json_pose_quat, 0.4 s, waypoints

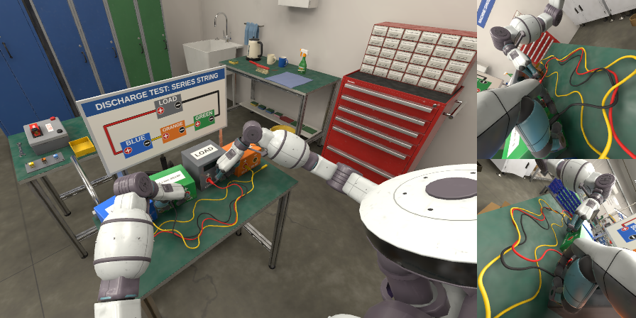R 848 -125 844, 31 -1 -95, 5 100 0, 0, tips 26 46 133, 29 69 136, 9 56 78. L 853 139 842, 36 -5 -93, 14 99 0, 11, tips 25 -36 133, 27 -80 135, 9 -54 89. Base. Camera 207 376 1571, 58 -54 -61, -67 -74 1
{"right": {"position": [0.848, -0.125, 0.844], "rotation": [0.156, 0.024, 0.987, -0.004], "gripper": 0.000, "thumb": [0.026, 0.046, 0.133], "index": [0.029, 0.069, 0.136], "middle": [0.009, 0.056, 0.078]}, "left": {"position": [0.853, 0.139, 0.842], "rotation": [0.184, 0.067, 0.981, -0.012], "gripper": 0.011, "thumb": [0.025, -0.036, 0.133], "index": [0.027, -0.080, 0.135], "middle": [0.009, -0.054, 0.089]}, "base": [0.000, 0.000, 0.000]}

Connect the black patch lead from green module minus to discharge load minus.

{"right": {"position": [0.848, -0.124, 0.845], "rotation": [0.158, 0.023, 0.987, -0.003], "thumb": [0.027, 0.063, 0.123], "index": [0.031, 0.051, 0.125]}, "left": {"position": [0.850, 0.139, 0.843], "rotation": [0.163, 0.058, 0.985, -0.012], "gripper": 0.009, "thumb": [0.025, -0.038, 0.133], "index": [0.026, -0.079, 0.135], "middle": [0.009, -0.055, 0.092]}}
